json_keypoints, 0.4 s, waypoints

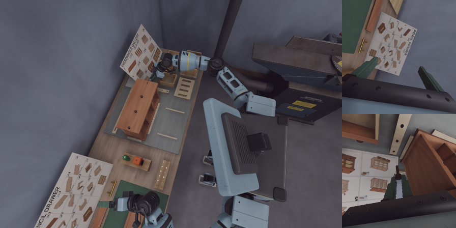R 702 -407 165, 53 30 -79, -50 87 0, 14. L 598 382 342, 84 28 -46, 43 15 89, 110. Base. Camera 338 213 1182, 13 -36 -92, -96 -28 -3
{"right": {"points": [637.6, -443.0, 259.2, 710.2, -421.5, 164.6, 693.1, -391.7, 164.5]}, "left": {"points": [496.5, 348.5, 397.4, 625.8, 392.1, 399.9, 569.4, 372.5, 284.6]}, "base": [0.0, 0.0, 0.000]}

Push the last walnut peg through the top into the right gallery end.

{"right": {"points": [614.9, -438.3, 376.3, 683.6, -410.4, 281.5, 673.5, -392.8, 281.5]}, "left": {"points": [496.6, 348.5, 397.4, 625.8, 392.1, 399.8, 569.3, 372.5, 284.5]}, "base": [-0.1, -0.1, 0.000]}
